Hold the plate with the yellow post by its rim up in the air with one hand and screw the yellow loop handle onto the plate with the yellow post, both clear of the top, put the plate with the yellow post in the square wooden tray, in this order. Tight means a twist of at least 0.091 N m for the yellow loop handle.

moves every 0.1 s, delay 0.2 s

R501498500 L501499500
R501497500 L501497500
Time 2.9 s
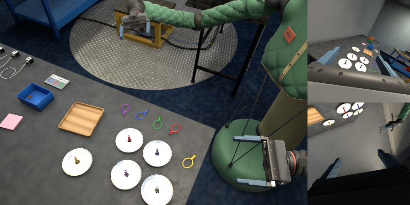C551 R477652467503507400599483502110e569705585 L558652322401507510509483598110e703735316

R501493500e498495497 L501493500e497494499
R501488500e498489497 L502488500e498488500
R502482500e499484497 L502482500e498483500
R502478500e498481497 L502478500e496481499
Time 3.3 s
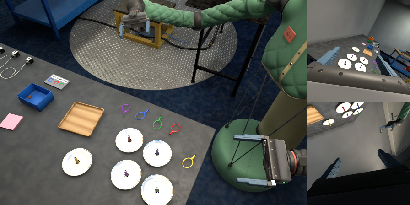C551 R477649467503507400599483502110e568702585 L558649322401507510509483598110e703732315

R501473500e496477497 L501473500e493478496
R501474500e496478497 L501474500e493478496
R501476500e497480497 L501477500e495479498
R501477500e497480497 L501478500e497479499
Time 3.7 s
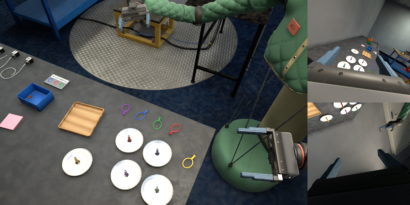C551 R477639467503507400599483502110e568693585 L558639322401507510509483598110e702723315

R501478500e498480497 L501479500e497480499
R501477500e498480497 L501477500e496479499
R501478500e498480497 L502478500e497479499
R501478500e498480497 L502478500e497480499
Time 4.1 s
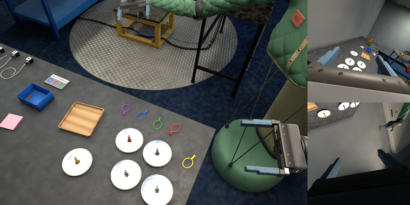C551 R477630467503507400599483502110e568683585 L558629322401507510509483598110e702714314

R502478501e498480497 L501479500e497480500
R502479501e498480497 L501479500e497480500
R501479500e498480497 L502479500e497479499
R501477500e497480497 L502477500e496479498
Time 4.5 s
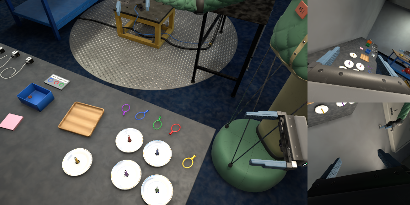C551 R477621467503507400599483502110e568674585 L558621322401507510509483598110e702705315

R501478500e497480497 L501479500e496480499
R501480500e498481497 L501480500e497481500
R501479500e497481496 L501479500e496480499
R502478500e498481496 L502479500e497480499
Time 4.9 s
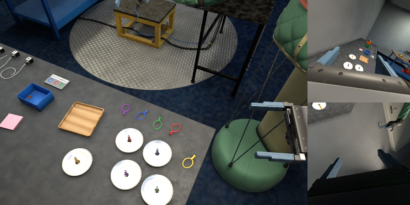C551 R477612467503507400599483502110e568665585 L558612322401507510509483598110e702696315

R502480500e498481497 L502481500e498480501
R502485500e500483496 L502485500e501482503
R501490500e499490496 L501490500e499488502
hold
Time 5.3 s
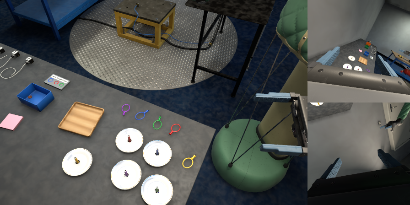C551 R477604467503507400599483502110e569657585 L558604322401507510509483598110e703687316

R501499500
hold
hold
hold
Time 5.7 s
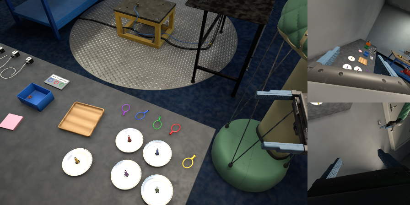C551 R477604467503507400599483502110e569656585 L557603322401507510509483598110e703686316

R501506492500499504500 L491506502499501502500
R500516484501499508500 L479514504497501504500
R498524476501498510500 L468522505496502506500
R497528472501498512500 L462526507495502508500
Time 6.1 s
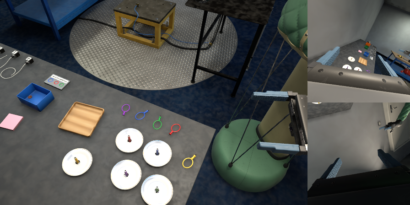C551 R477607464504508400599489503110e568658582 L553607323401505511510485598110e701688318

R498530470501497514500 L460528507495502508500e482507506
R498531470501497514500 L461528508495502508500
R499530470501498514500 L462528508495503508500
R499532469502498514500 L461528508495503508500
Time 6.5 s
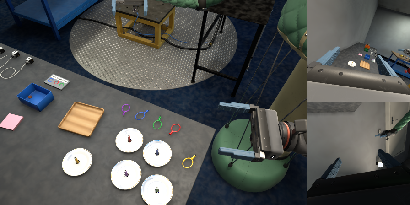C551 R475621451506509401599509507110e567666571 L535619325401494514515494599110e695691321

R498531470502498514500 L461527507495502507500
R498532469502497515500 L459528508494502508500e476483470
R497532471502498515500 L460528509494503508500e475470455
R497531471502499515500 L460528508495503507500e470457444
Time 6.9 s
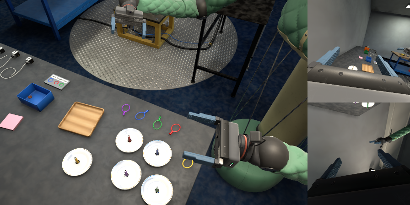C551 R474636437508513401595530511110e566672560 L516632329403484519519504598110e687687313

R498530472503499514500 L461528508495502506500e462449442
R497528474504500515460 L462528507495502504460e456449449
R497527476505501515460 L462529507495503500460e452461465
R497525478505501515460 L461530508495503495460e452473481
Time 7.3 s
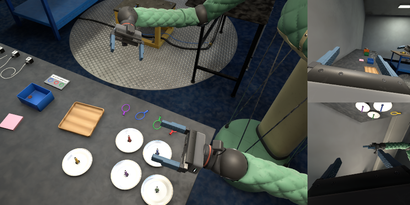C551 R472650424506518402585550514110e566676551 L498645332406477524521514597106e673669291

R497524479505502515460 L459532509495504490460e451480490
R497522480505503514460 L460531509496504486468e452483495
R497524480505502514467 L460532509496503483500
R496523481505502515500 L460532509496503482500
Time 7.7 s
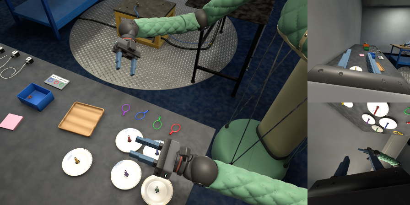C551 R471662413498526403572567517037e566679545 L480660334405490530528516595034e655660286

R497522480505503515500 L462532509496503482500
R497522480505503515500 L462532509495503482500e444471499
R497522480505502514500 L462532509495504482500e442472504
R496522481505502514500 L462531508496504481500e442476512
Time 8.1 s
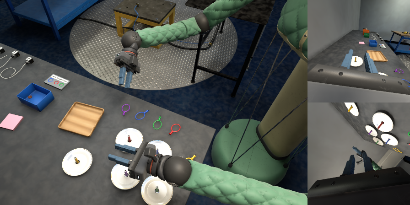C551 R469672404489531406556580520024e567681539 L462676337408516534537513592034e635652285

R497522479506502515500 L462532510496503481500e440483521
R496522481506503515500 L463531509495503482500
R497521480505503515500 L463532509495503482500
R497519482504502513500 L464531509496503482500
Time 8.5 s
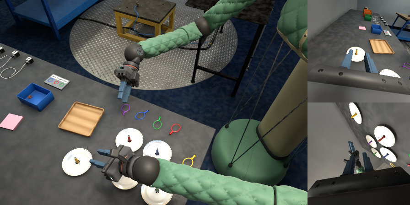C551 R467683395478535409538589525024e568683533 L444691340418542538545507589034e612644292

R498516485504502511500 L471525508496502485500
R499512489503502509500 L479518506497502489500
R500506494502501505500 L489508503498501494500
hold
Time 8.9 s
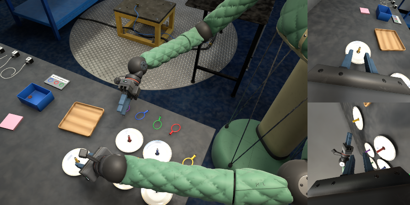C551 R465691387470535411522593529024e569686528 L430703342431561539549501587034e593642305

L501497501
R502498501
hold
hold
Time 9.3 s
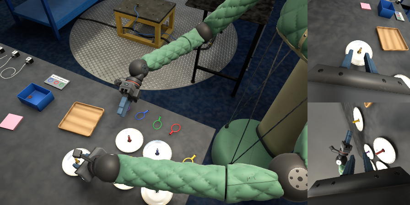C551 R466692387469536412521593530024e569686527 L430704343432562539550500587034e591641307

R501498501
R501497501 L502496501
hold
L502496502
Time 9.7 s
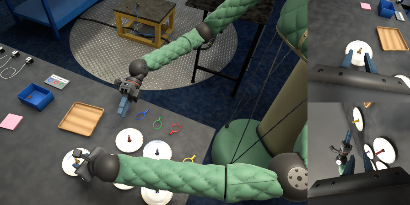C551 R465692387469536412521593530024e569686527 L429704343432562539549500587034e591641306

hold
R501498502
L500500503
L496507508500500499500
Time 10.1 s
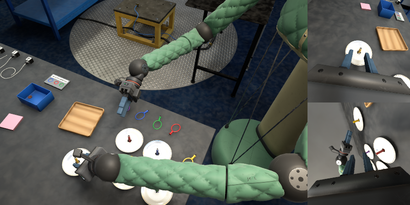C551 R465692387469536412521593530024e569686527 L430704343432562538549500587034e591641306

L492514512
L490515513
L491514512
L493510509
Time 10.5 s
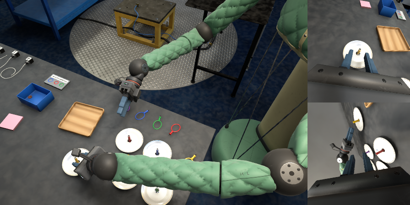C551 R465692387469536412521593530024e569686527 L426709347433563539550499587034e587644313

L494508506
L493506506
L494506505499500500500
L497503503
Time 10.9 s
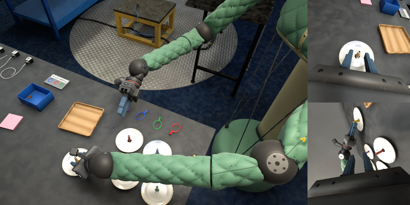C551 R465691387469536412521593530024e569686527 L422715349433563539550499587034e582645320

L500499502
hold
R502498500 L502496501500500500466
hold
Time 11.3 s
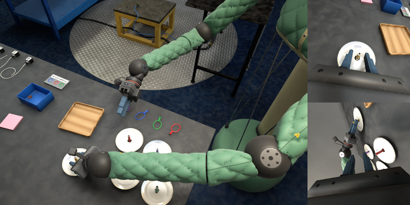C551 R465692387469536412521593530024e569686527 L421716350433563539550500587034e581646322

hold
hold
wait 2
L502485501
R501498501 L502472501
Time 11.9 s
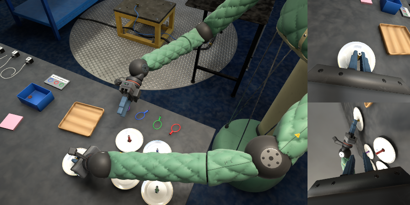C551 R466692387469536412521593530024e569686527 L421716350433563539550500587009e581646322

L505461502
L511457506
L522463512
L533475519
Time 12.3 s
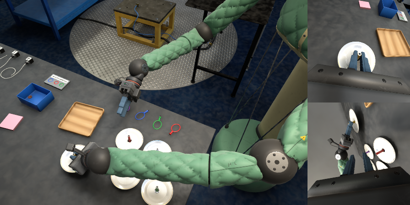C551 R465692387469536412521593530024e569686527 L423704351433563538549500587009e584639312

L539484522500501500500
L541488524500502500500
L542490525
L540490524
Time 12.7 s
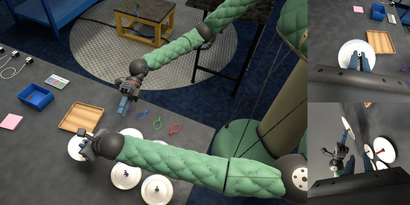C551 R466691387469536412521593530024e569686527 L436695359433563538550500587009e595637299

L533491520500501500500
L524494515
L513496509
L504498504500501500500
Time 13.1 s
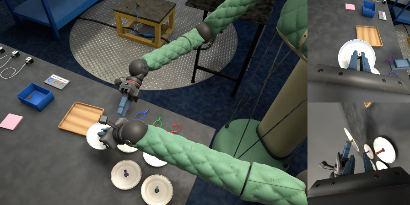C551 R466691387469536412521593530024e569686527 L452691368433563539551500586009e603638293

hold
hold
R497503491 L503499501496500495500
R494507483500500501500 L505499501492500491500
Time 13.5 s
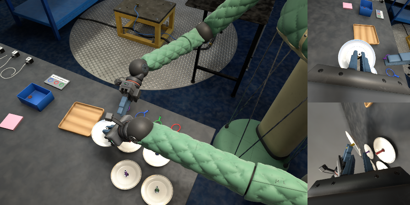C551 R465692387469536412521593530024e569686527 L453691369434563540552500586009e603638293

R494506482 L503498501494500493500
R495505486
R496504487
R497503489
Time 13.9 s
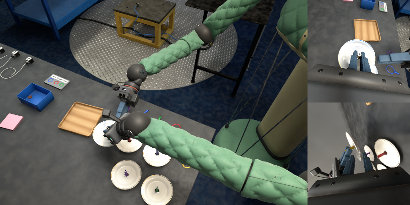C551 R463695380469535412521593530024e567685519 L454692369440572535552501586009e600634294

R499500494
R500498498
hold
R501498501500500500476
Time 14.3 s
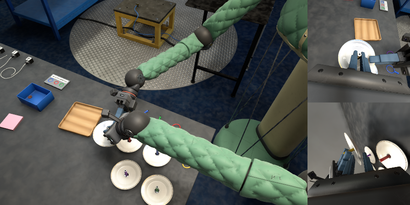C551 R462696376469535412521593530024e566685516 L454692369440572535552501586009e600634294

hold
hold
hold
hold
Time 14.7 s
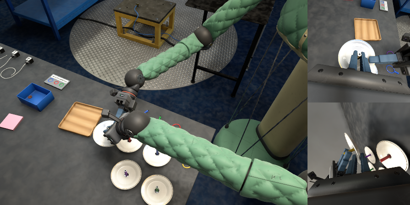C551 R462697376469536412521593530003e566685516 L454691368440572535552501586009e600634293

hold
L501498501
hold
hold
hold
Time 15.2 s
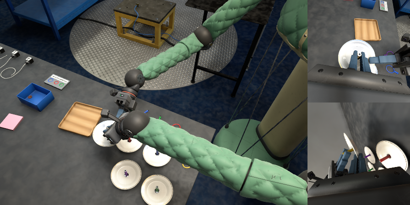C551 R462696376469536412520593531003e566685516 L454691368440572535552501586009e600634293

L502499502500500500521
hold
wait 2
L501497501
L505490498501500502500
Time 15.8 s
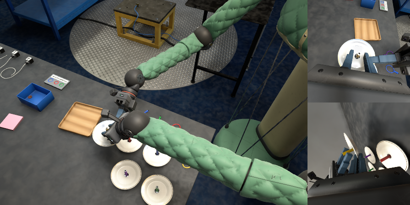C551 R461696376469536412521593530003e566685516 L454691369441572535552501586030e600634293

L510480495503500505500
L518474492504503506500
L526472490505508506500
L528481492505513504500
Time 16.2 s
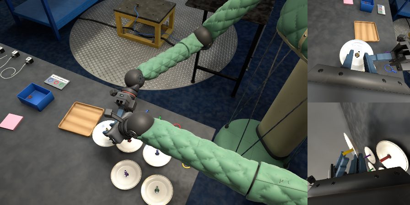C551 R461696376469536412521593530003e566685516 L458685366437567539553501585030e606633288

L527493494504517502532
L525500497503518501500
L524503498502518500500
L524503498502518500500
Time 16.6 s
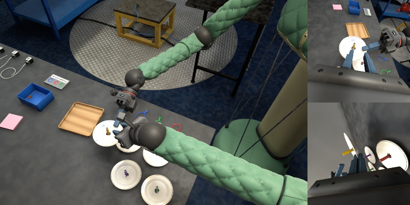C551 R462696376469536412521593530003e566685516 L470681363445562556571499570043e616631281

L525504498502518500500
L524504497502518500500
L524504497501518500500
L525504497501518500500
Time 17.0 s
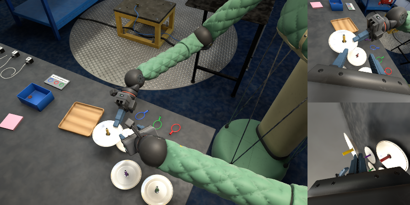C551 R461696376469536412521593530003e566685516 L480683361462560570587497549062e620634281

L524504497502518500500
L524505497502518500500
L524504496501518500500
L524505495501518500500
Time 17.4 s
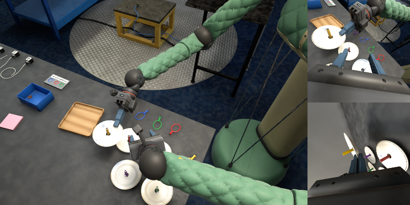C551 R461696376469536412521593530003e566685516 L491685360483558579597497523062e622637281

L525506495501518500500
L525506495501518500500
L524506495501518500500
L525507495501518499500e487500507
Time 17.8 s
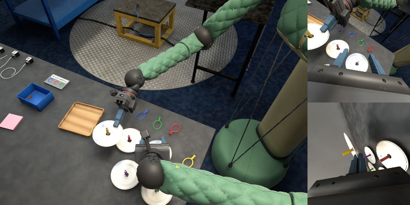C551 R461696376469536412521593530003e566685516 L501688357504557582600498497062e622638282

L524506495501517499500
L524506493501517500500
L525507493501518500500
L524506494501518500500
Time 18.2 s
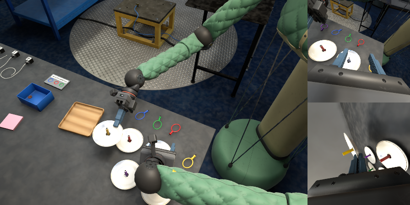C551 R461696376469536412521593530003e566685516 L512692354526555579595498470062e620637283

L524506494501518500500
L524508493501518500500
L524509493501518500500
L523515493501517500500
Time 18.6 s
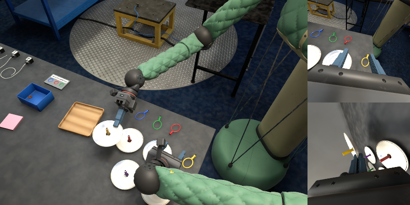C551 R461696376469536412521593530003e566685516 L523696351547553571584499445062e618638284

L522522493501517500500
L516526496500512500500
L507524499
L502516501
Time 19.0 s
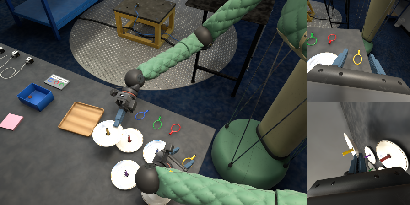C551 R461696376469536412521593530003e566685516 L531705348561552559569500428062e616640286

L501505501
hold
L501498501
L501498501500500500492
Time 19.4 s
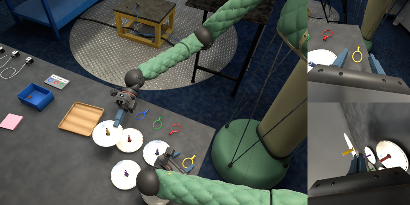C551 R461696376469536412521593530003e566685516 L532710348562552559569500428062e616642287

L504504504
L508511507500499500500
L510514509
L509514507500499500500
L506511505
